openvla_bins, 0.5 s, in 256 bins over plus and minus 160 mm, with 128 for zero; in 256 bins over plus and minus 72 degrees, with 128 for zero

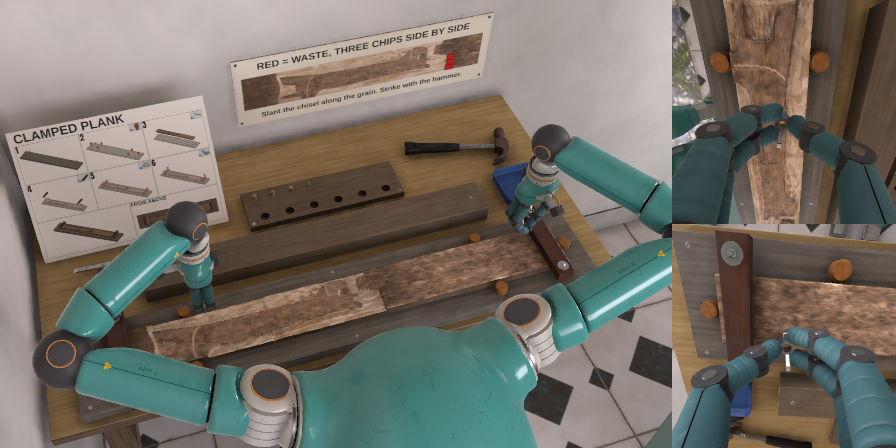R 402 -2 1640, 0 64 77, -91 32 -27, 4, tips 0 -11 145, 12 10 146, -12 11 146. L -259 145 1520, -1 64 77, -25 -75 62, 4, tips 0 11 145, 12 -9 146, -12 -11 147. Base. Camera 1376, 0 -64 -77

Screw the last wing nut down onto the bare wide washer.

170 152 121 128 128 128 0 128 128 128 128 128 128 128 128 128 66 180 85 127 128 129 0 128 128 128 128 128 128 128 128 128 128 128 128
